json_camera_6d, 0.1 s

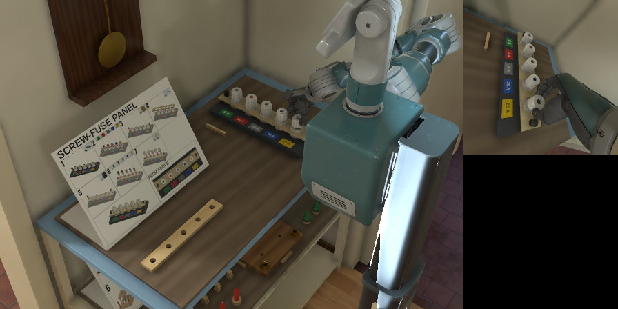R 206 -114 1922, 0 74 67, -35 -63 70, 27, tips 14 25 124, 24 67 125, 6 67 125, -10 43 56, -22 42 50. Base. Camera 1309, 0 -74 -67
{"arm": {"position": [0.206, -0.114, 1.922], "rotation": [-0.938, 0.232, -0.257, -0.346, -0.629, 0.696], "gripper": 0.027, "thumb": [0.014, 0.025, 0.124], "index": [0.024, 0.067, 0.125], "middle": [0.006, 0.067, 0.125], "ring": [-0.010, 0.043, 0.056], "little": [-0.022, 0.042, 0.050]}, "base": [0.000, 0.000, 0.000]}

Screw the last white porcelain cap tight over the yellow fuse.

{"arm": {"position": [0.205, -0.114, 1.922], "rotation": [-0.985, -0.114, 0.126, 0.170, -0.666, 0.726], "gripper": 0.012, "thumb": [0.018, 0.046, 0.118], "index": [0.023, 0.057, 0.122], "middle": [0.006, 0.059, 0.122], "ring": [-0.010, 0.043, 0.056], "little": [-0.021, 0.041, 0.051]}, "base": [0.000, 0.000, 0.000]}
